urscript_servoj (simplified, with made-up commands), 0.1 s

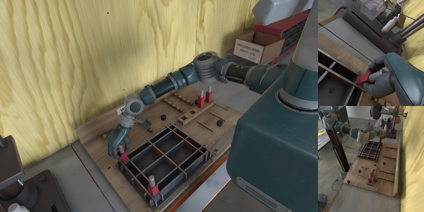R joints 80 14 -102 79 100 -40 -28, 522 150 106, 0 -1 -100, 7 100 -1, 19, tips 15 28 124, 24 62 125, 7 63 125, -10 43 56, -22 42 51. Torso joints 794. Base. Camera 25 371 749, 58 -53 -62, -70 -71 -6
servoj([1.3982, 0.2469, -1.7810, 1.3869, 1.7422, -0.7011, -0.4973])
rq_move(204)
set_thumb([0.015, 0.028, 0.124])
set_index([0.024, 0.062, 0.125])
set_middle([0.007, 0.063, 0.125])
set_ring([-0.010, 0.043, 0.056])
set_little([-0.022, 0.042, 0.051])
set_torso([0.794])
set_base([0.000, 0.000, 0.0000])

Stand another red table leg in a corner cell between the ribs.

servoj([1.3863, 0.2424, -1.7812, 1.3772, 1.7367, -0.6945, -0.5045])
rq_move(244)
set_thumb([0.018, 0.055, 0.114])
set_index([0.022, 0.049, 0.120])
set_middle([0.005, 0.050, 0.120])
set_ring([-0.011, 0.042, 0.056])
set_base([0.000, 0.000, -0.0001])
